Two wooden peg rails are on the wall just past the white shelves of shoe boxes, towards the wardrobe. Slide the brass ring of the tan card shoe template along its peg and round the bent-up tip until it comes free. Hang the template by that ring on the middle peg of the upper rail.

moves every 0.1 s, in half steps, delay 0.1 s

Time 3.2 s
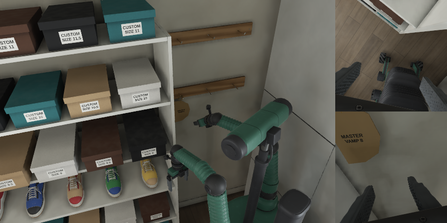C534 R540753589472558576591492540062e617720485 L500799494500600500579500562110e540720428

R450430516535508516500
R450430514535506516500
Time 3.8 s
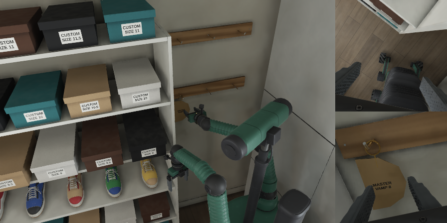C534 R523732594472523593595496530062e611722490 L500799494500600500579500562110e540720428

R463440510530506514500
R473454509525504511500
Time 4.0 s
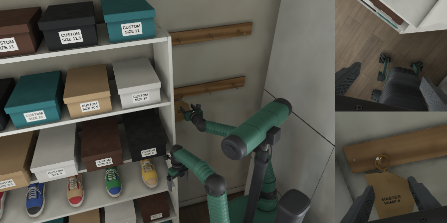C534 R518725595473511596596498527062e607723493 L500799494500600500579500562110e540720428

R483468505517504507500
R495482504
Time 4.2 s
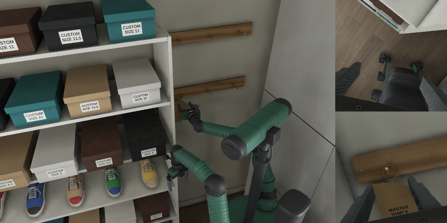C534 R515721596474503597597500526062e603724494 L500799494500600500579500562110e540720428

hold
R504496499503500501500
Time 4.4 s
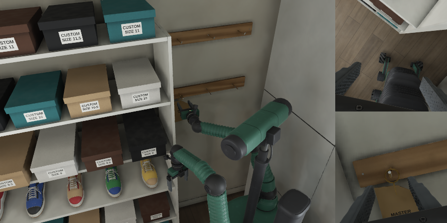C534 R515720596475501597597500525062e602725495 L500799494500600500579500562110e540720428

hold
hold
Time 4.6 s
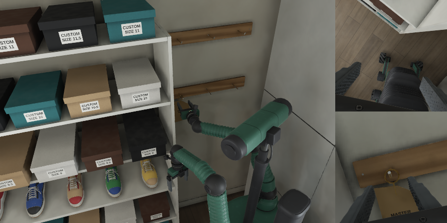C534 R515720596475500597597500525062e602725495 L500799494500600500579500562110e540720428

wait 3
R505494496
hold
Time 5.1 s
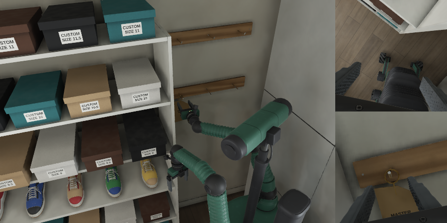C534 R515720596475500597597500525062e602725495 L500799494500600500579500562110e540720428

hold
hold
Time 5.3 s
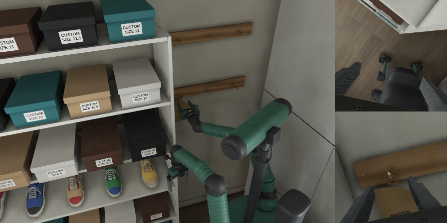C534 R515719596475500597597500525062e602725495 L500799494500600500579500562110e540720428

R495498525500500500494
R491500549
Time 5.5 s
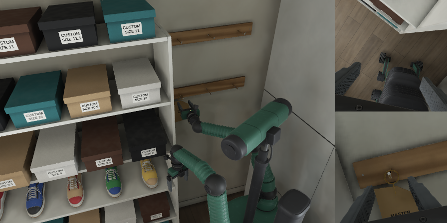C534 R515719596475500597597500525061e602725495 L500799494500600500579500562110e540720428

R487500563
R488500561
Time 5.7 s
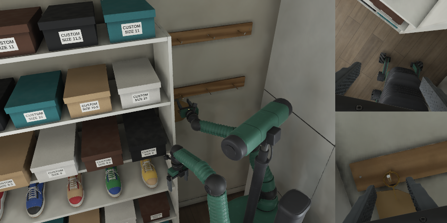C534 R514720603475500597597500525056e599727498 L500799494500600500579500562110e540720428

R489498552
R493496542
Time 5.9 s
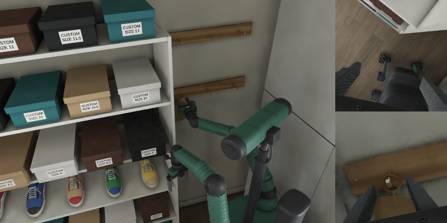C534 R512720609476501597597500524056e596729502 L500799494500600500579500562110e540720428

R495496529
R497496518
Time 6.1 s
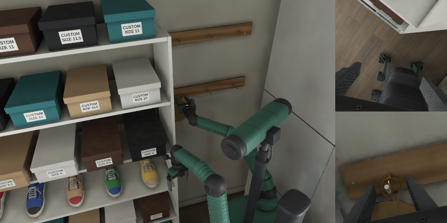C534 R511720614475500597597500525056e594732505 L500799494500600500579500562110e540720428

hold
hold
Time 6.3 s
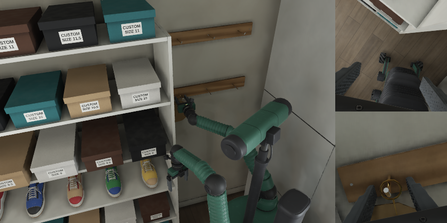C534 R511720615475500597597500525056e592733507 L500799494500600500579500562110e541720428

hold
hold
R502498499500500500460
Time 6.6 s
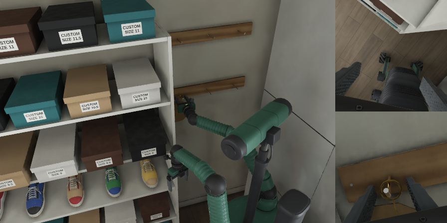C534 R511720615475500597597500525056e592733507 L500799494500600500579500562110e540720428

R502498499500500500460
R502496499500500500460
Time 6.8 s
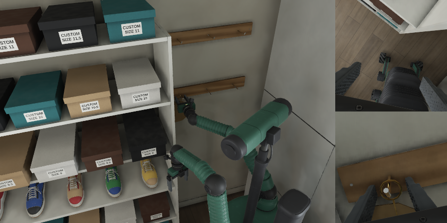C534 R511720615475500597597500525046e592733507 L500799494500600500579500562110e540720428

R503496497500500500461
R503496497
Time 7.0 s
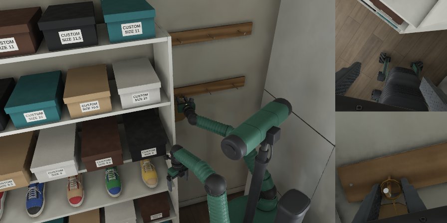C534 R511720615475500597597500525036e592733507 L500799494500600500579500562110e540720428

R504490494
R505484490
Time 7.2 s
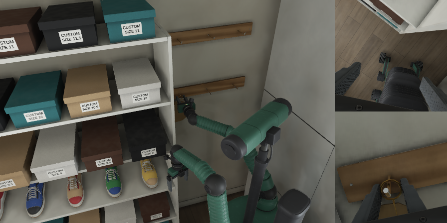C534 R511720615475500597597500525036e592733507 L500799494500600500579500562110e540720428

R506482479
R509486470
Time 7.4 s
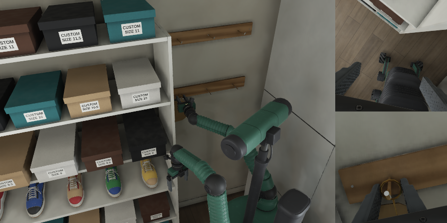C534 R511718614475500597597500525036e593733507 L500799494500600500579500562110e540720428

R511486463
R511486463
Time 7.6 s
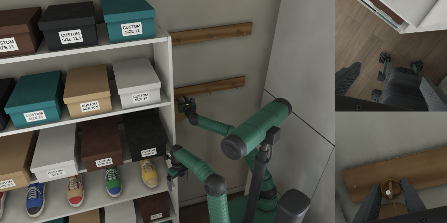C534 R512717611475500597597500525036e594731505 L500799494500600500579500562110e540720428

R511484463
R511480461
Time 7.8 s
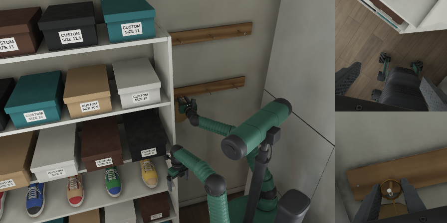C534 R513716607475500597597500525036e596729502 L500799494500600500579500562110e540720428

R513478456
R520474456
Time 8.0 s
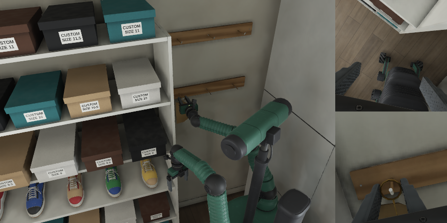C534 R514714603475500597597500525036e598728500 L500799494500600500579500562110e540720428

R537468465
R558464479
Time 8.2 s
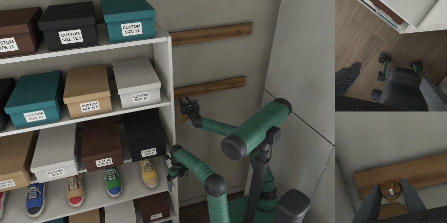C534 R516712598475500597597500525036e600726497 L500799494500600500579500562110e540720428

R581462497
R595462509
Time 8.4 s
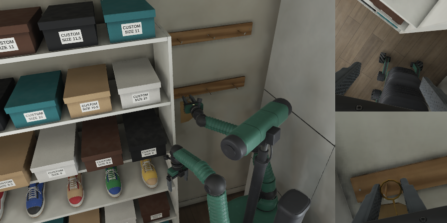C534 R522708597475500597597500525036e605724493 L500799494500600500579500562110e540720428

R600462516
R601464520
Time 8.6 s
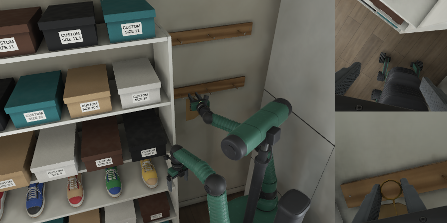C534 R533704598475500597597500525036e611721489 L500799494500600500579500562110e540720428

R600466523
R596466524
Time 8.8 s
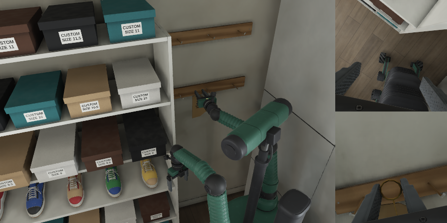C534 R543701601475500597597500525036e616720486 L500799494500600500579500562110e540720428

R590468524
R581472523
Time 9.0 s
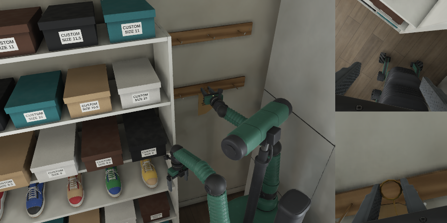C534 R553698603475500597597500525036e620720482 L500799494500600500579500562110e540720428

R562478518
R543484511
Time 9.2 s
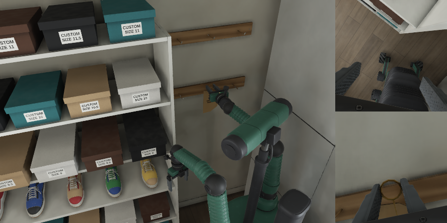C534 R561695606475500597597500525036e622719480 L501799494500600500579500562110e540720428

R522490503
hold
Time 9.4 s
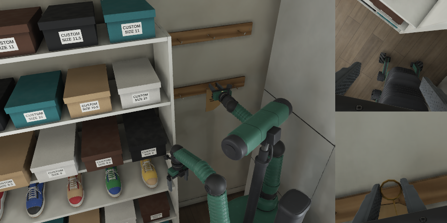C534 R564694607475500597597500525036e623719480 L501799494500600500579500562110e540720428

R501496497
hold
hold
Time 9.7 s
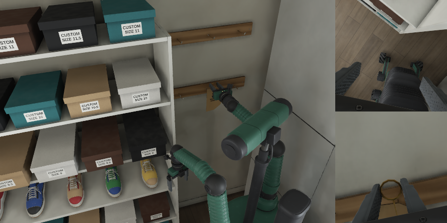C534 R565694607475500597597500525036e623719480 L500799494500600500579500562110e540720428

hold
hold
R499498496
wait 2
